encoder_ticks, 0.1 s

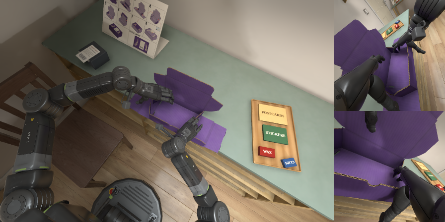R joints 69 18 -62 101 16 -93 75, 593 -38 803, 19 8 -98, 96 -23 17, 96, tips 15 -37 107, 21 129 108, 4 130 109, -12 110 121, -31 125 83. L joints 101 45 -81 87 100 -58 -17, 599 143 906, 7 -7 -100, -54 84 -10, 96, tips 15 36 106, 21 -130 107, 4 -131 108, -13 -131 105, -31 -125 83. Torso joints 170. Base. Camera 319 -62 1602, 37 18 -91, 54 -84 5
2827,2255,1344,3195,2232,986,2902,96,15,-37,107,21,129,108,4,130,109,-12,110,121,-31,125,83,3194,2557,1124,3043,3191,1391,1850,96,15,36,106,21,-130,107,4,-131,108,-13,-131,105,-31,-125,83,170,0,0,2048

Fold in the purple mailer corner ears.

2823,2255,1348,3185,2252,996,2895,96,15,-37,107,18,128,109,10,127,111,-12,95,125,-31,126,83,3196,2634,1110,3143,3104,1447,2004,96,15,36,106,21,-130,107,4,-131,109,-12,-130,104,-31,-125,83,170,0,0,2048
